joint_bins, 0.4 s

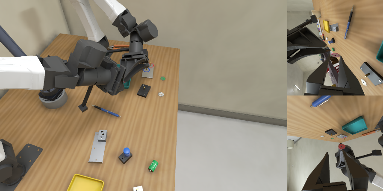R joints 55 -5 122 9 80 -7, 278 55 134, 31 76 -58, -92 38 0, 41. L joints 7 -18 145 13 34 28, 277 117 116, 25 -87 -42, 18 47 -86, 29. Camera 479 -326 597, -16 62 -77, 95 30 4

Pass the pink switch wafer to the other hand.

142 150 119 112 139 144 140 128 128 128 128 128 128 92
